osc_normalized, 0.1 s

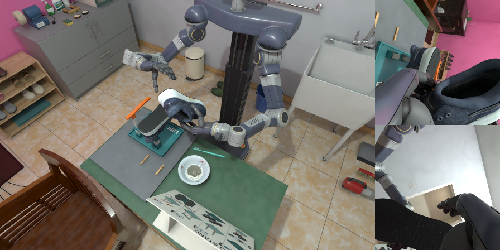R 480 -90 409, 36 79 -50, -44 62 65, 96, tips 15 -12 123, 21 106 124, 4 106 125, -12 107 122, -28 105 102. L 518 64 349, -24 -89 39, -62 44 65, 66, tips 15 -7 125, 21 -87 126, 4 -89 125, -12 -91 121, -27 -90 109. Base. Camera 954 458 1039, -45 -40 -80, -62 78 -5

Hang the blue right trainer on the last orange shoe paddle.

[-0.015, 0.037, 0.007, 0.109, -0.092, 0.018, -1.00, 0.000, 0.000, 0.000, 0.000, 0.000, 0.000, 0.000, 0.000, 0.000, 0.000, 0.000, 0.000, 0.000, 0.000, 0.000, -0.019, -0.088, 0.051, -0.069, 0.048, 0.001, -0.06, 0.000, 0.000, 0.000, 0.000, 0.000, 0.000, 0.000, 0.000, 0.000, 0.000, 0.000, 0.000, 0.000, 0.000, 0.000, 0.000, 0.000, 0.000]
